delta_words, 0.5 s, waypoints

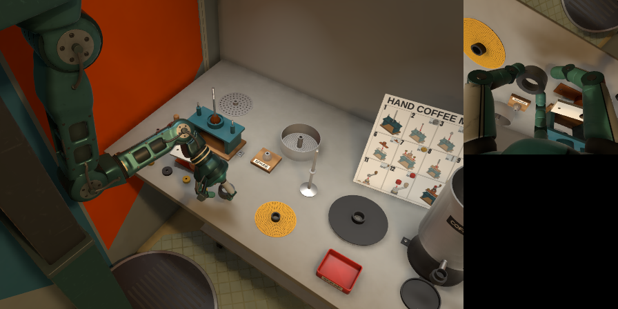R -53 931 673, 20 98 7, -73 10 67, 47, tips 0 -36 152, 23 13 150, -30 17 152. Base. Camera 1774, -2 75 66, 100 2 0

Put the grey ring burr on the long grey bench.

R right 3 down 70 near 15 cw 1 close 15t500512497i500500500m515492495 B500500500
